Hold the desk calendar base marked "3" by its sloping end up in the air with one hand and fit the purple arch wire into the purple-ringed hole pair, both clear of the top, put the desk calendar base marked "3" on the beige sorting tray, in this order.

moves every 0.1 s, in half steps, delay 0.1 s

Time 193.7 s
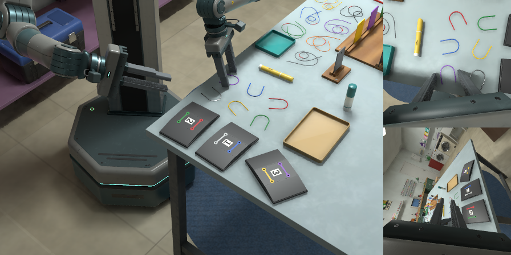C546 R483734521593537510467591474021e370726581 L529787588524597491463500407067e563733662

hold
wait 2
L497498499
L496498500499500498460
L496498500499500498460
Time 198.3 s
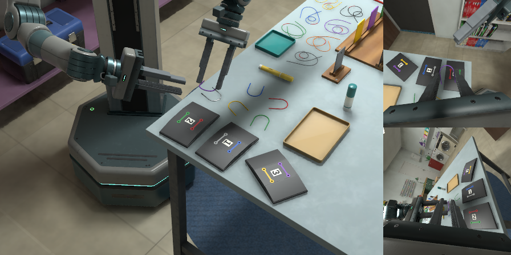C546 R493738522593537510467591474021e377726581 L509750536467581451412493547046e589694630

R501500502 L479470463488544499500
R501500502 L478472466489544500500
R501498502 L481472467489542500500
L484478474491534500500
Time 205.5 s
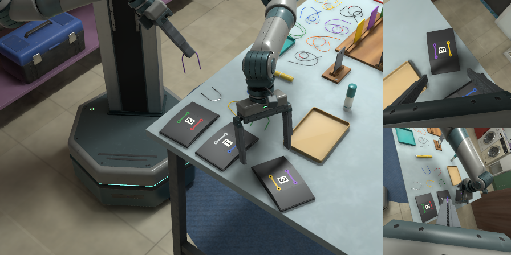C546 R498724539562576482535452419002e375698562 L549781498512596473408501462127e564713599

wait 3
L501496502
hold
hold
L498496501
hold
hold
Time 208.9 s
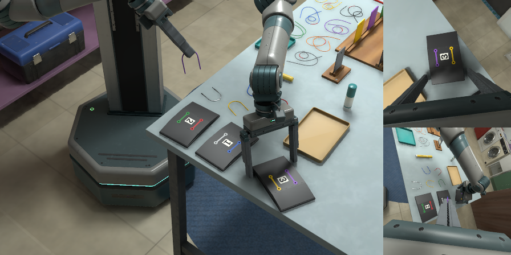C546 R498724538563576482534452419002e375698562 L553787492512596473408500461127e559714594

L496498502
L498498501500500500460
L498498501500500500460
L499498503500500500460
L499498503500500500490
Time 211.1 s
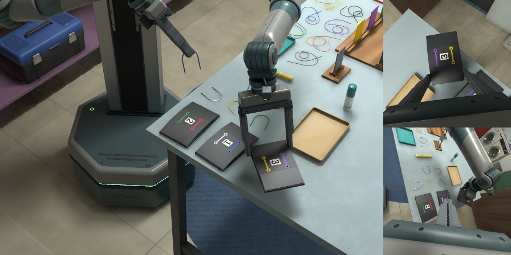C546 R498724538563576482534452419002e375698562 L549772496513593466401509489104e568708600

L478484523493542485500
L479482521493542485500
L479482522493542485500
L479482522495542485500
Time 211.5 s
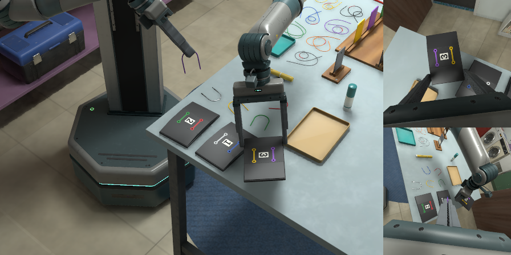C546 R498724538563576482534452419002e375698562 L546770499512591459403518514104e573706605

L478482523493542485500
L478480523493542485500
R498498501 L476482524493542485500
R500500500 L478482523493542485500
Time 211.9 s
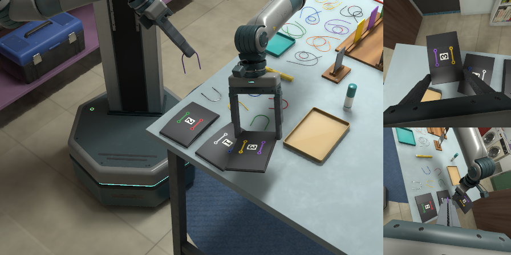C546 R498724538563576482534452419002e375698562 L542767503509588454411528537104e577702609

R503502497 L476482524493542485500
R506506493 L473478532493542485500
R507508492 L463474541494542487500
R507508490 L454466554494542487500
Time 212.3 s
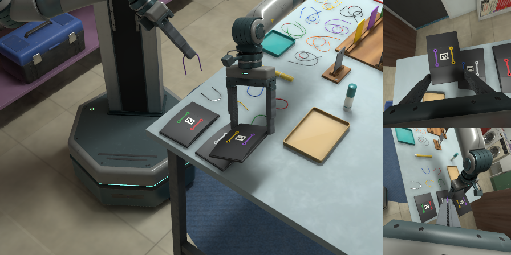C546 R499725537562576482535452419002e376698562 L538764508504586449426537556104e582698613

R507508492497500499500 L444460565494542487500
R507508490 L438456572493542485500
R508508490 L434454573493542485500
R508508490 L436456573496540486500
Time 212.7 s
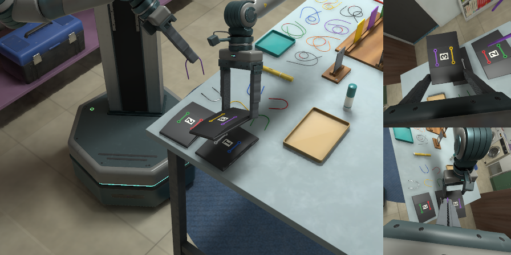C546 R501727535563576481534451420002e378698562 L528757519498584446446545571104e586692618

R508510490 L439460569496538486500
R509512487 L453468556498530490500
R510512484 L463476541497522493500
R512512483 L479484522
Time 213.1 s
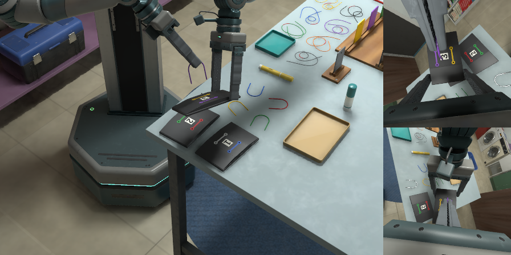C546 R503729532563576481534451420002e380698562 L519752529493583445464550579104e589688621

R512514483497500499500
R510512489
R507508492
hold
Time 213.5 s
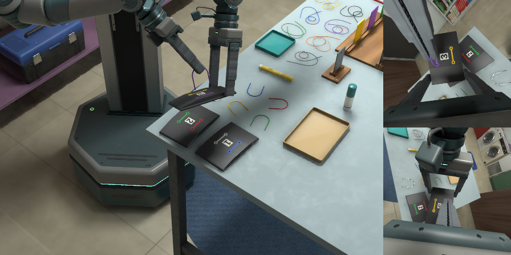C546 R505732530563575480534450420002e382699563 L518751530493583445466550580104e589688621

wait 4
L499496503
hold
hold
R497500499
R498504496502500499500
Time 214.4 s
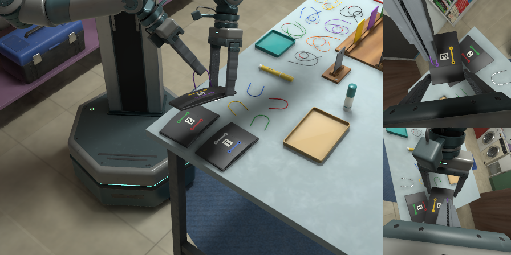C546 R505732529563575480534450420002e382699563 L518751530493583445466550580104e589688621

R497506493
R499508492
R497508493499500498500
R498508495
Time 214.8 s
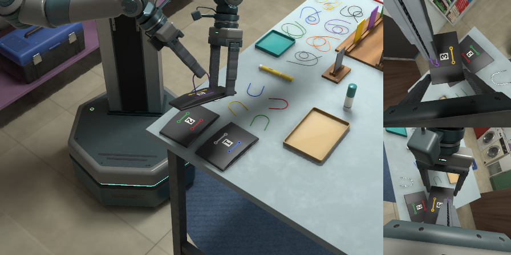C546 R505734527563575481534451420002e382699563 L518751530493583445466550580104e589688621

R499506498
R499504498
R500504500
R499504498
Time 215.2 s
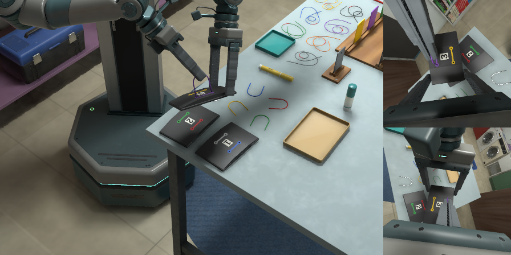C546 R506735527564575481534450420002e382700563 L518751530493583445466550580104e589688621

hold
R499502498
hold
R498502501500500500500
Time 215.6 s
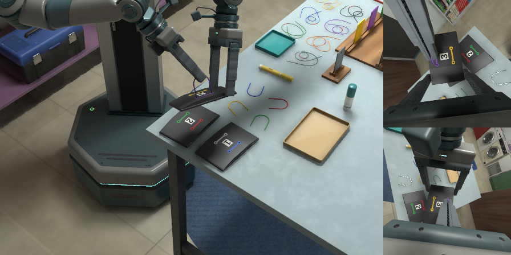C546 R506736526564575481534451420002e382700563 L518751530493583445466550580104e589688621

R498500501
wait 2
R498500501
R500502500
R499504498
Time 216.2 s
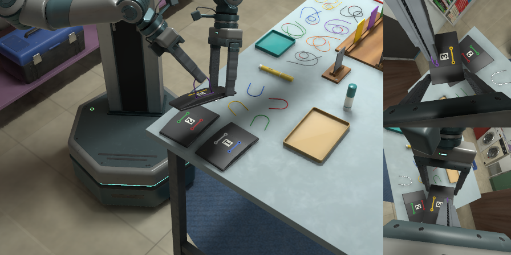C546 R506736526564575481534451420002e382700563 L518751530493583445466550580104e589688621

R499506498
R499508498
R501508497
R501508497
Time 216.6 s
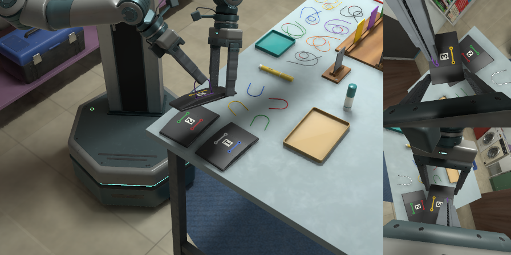C546 R506737526564575481535451420002e383701564 L518751530493583445466550580104e589688621

hold
R499504498 L495494502497502503500
R497504499499502503500 L495492502
hold
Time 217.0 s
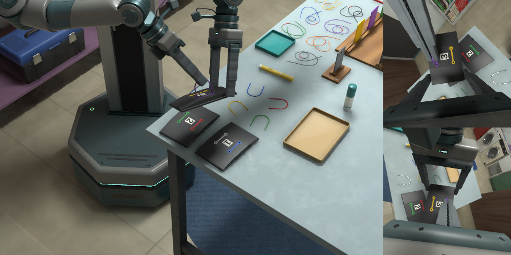C546 R506738525564575482535451420002e383701564 L519752530493583445466550580104e589688621

R498502501
hold
hold
R496498502
R497494503500502500500
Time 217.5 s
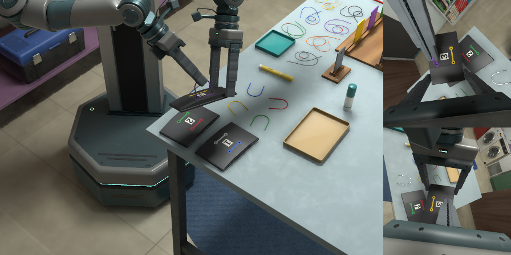C546 R506738525564575481535451420002e383701564 L519752530493583445466549580104e589688621

R496492506
R496490506
R496492506
hold
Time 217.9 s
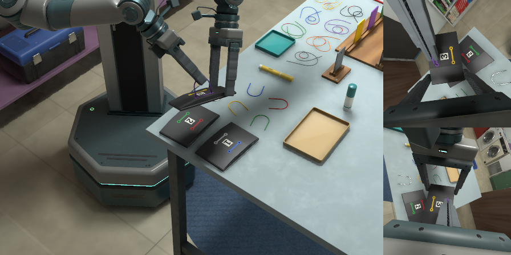C546 R506737526563575481534451420002e383700564 L518751530492583444466550580104e589687621

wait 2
R499498503
R500500500
R500502500
R498502501500500500518
hold
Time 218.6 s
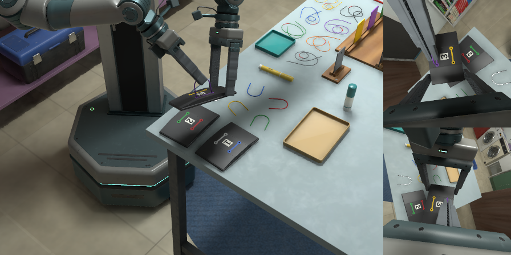C546 R506737525564575481534451420002e383701564 L518751530492583445466550580104e589687621

R497496503
hold
R497492503
R497494503
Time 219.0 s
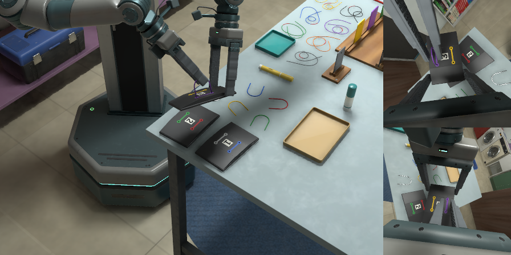C546 R506737526563575481534451420020e383700564 L518751530492583444466550580104e589687621

R495494504
R494490505
R487484506
R477474508
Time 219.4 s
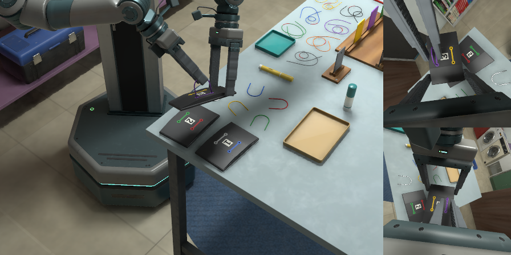C546 R506736526563575481534451420020e382700563 L518751530492583444466550580104e589687621

R467466510 L502496504
R452456511 L515500504503496501500
R438450513499502503500 L535504504506492504500
R417454511499506507500 L566512505511486506500
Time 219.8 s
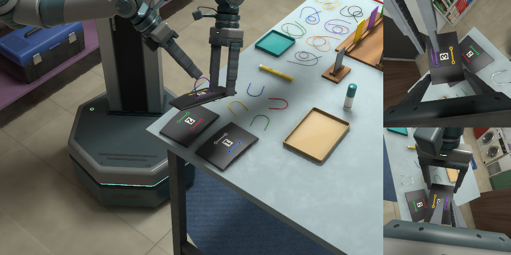C546 R500731527563575481534451420020e375698562 L520751530492583445465549580104e590686622

R400462512498510514500 L595518507515482509500
R388474509498514521500 L619522510518478511500
R383482509497516523500 L629522510521476512500
R401490505496514521500 L631522509521476512500
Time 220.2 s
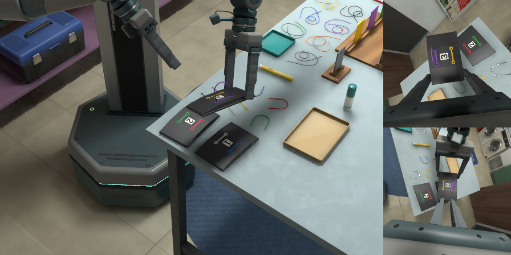C546 R483725528556579476533452419020e363693560 L536755531493588453454539580104e594675628

R427494504498510516500e468484497 L631522509523476512500
R457498502e488492499 L629524510521476512500
R481498502501502506500 L629524510521474512500
L629524510520474511500
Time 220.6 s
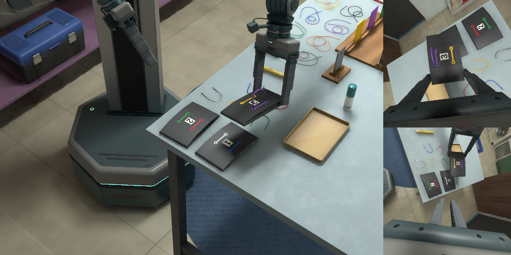C546 R471724529547584472532454417020e358691560 L559760532492593464440524577104e596668631

L629522510522474510500
R497498503 L625522509520476511500
L618524508520478511500
L597532507515480509500
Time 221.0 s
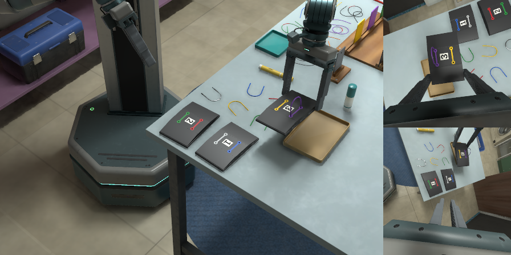C546 R471724529546584472533454417020e359690559 L581765534489596475428510569104e596670630

L577540505511484506500
L553548505508490503500
L537548505507494501500
L524540505504496500500
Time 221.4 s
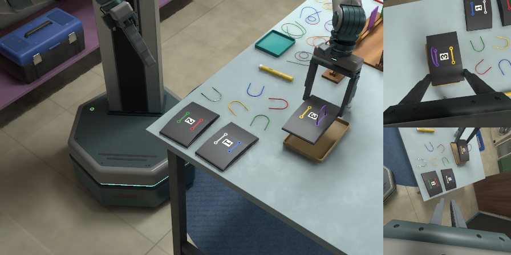C546 R471724529546584472533454417020e359690559 L595772534487597482422501563104e593677626

L515528504
L506514504500498500500
hold
L499498503
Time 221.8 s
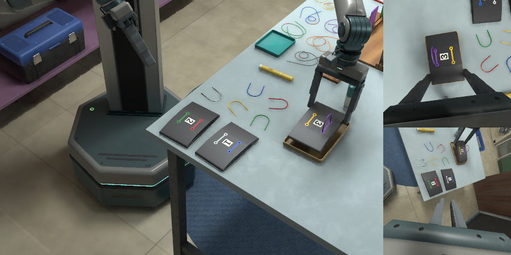C546 R471724529546584472533454417020e359690559 L598778535487598483421500562104e592680625

hold
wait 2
L498500501
L498504501
L500508500
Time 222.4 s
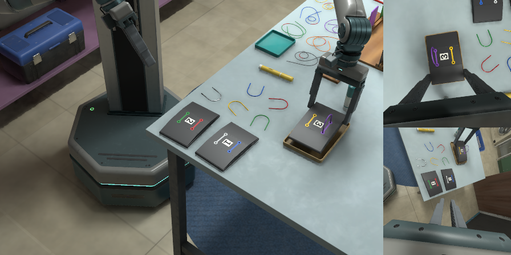C546 R471724529546584472533454417020e359690559 L598778534487598483421500562104e592681624

L500508500e495504489
L498508501e495506489
L498506501
L497508503498498501500
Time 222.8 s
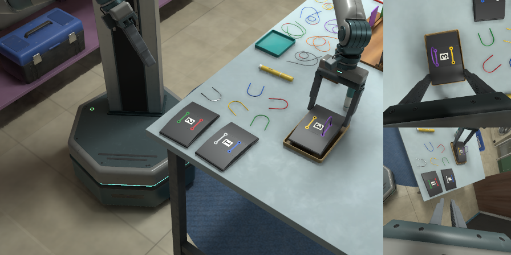C546 R471724529546584472533454417020e359690559 L598780534487598483421500562104e592681623

L497510503
L497508503
L498506501
L498506501
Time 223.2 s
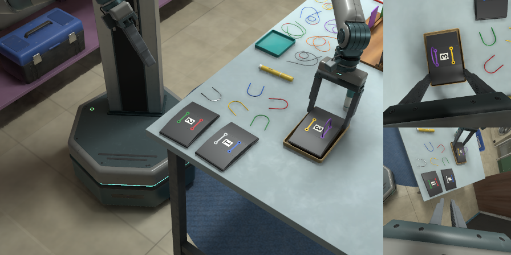C546 R471724529546584472533454417020e359690559 L598782534487598483421500561104e591682623

L498506501
L499506503
L500506504
L499496503500500500500
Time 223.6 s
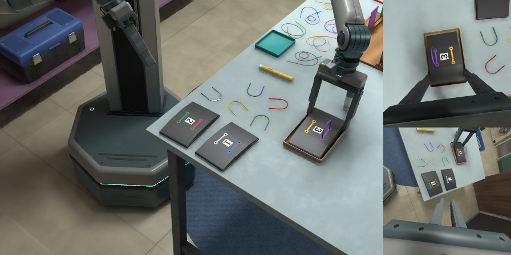C546 R471724529546584472533454417020e359690559 L598784534486598482421500561104e591683623

hold
hold
hold
hold
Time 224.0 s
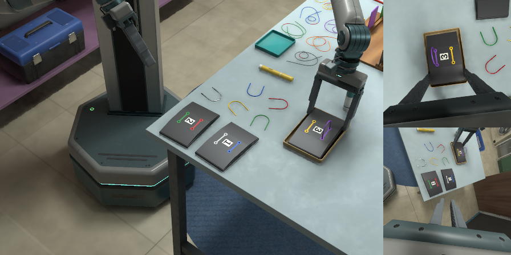C546 R471724529546584472533454417020e359690559 L598783534487598483421500561104e591683623

hold
L497496503499500498510
L497498503499500498509
hold
L499498503
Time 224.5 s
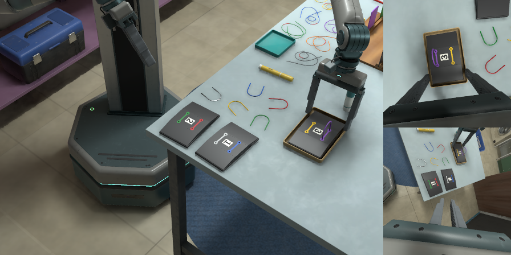C546 R471724529546584472533454417020e359690559 L598783534487598482421501561113e591683623

L499496503
L499488503
L499474503500500500510
L499450503
L495430504499500498504
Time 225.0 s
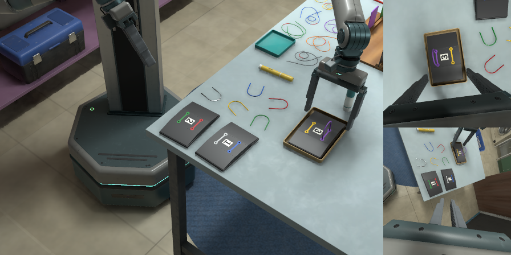C546 R471724529546584472533454417020e359690559 L598780534487598483421500561123e592681624

L490416511499500494500
L481412522498498486500
L470414540496496476500
L457418555492494468500
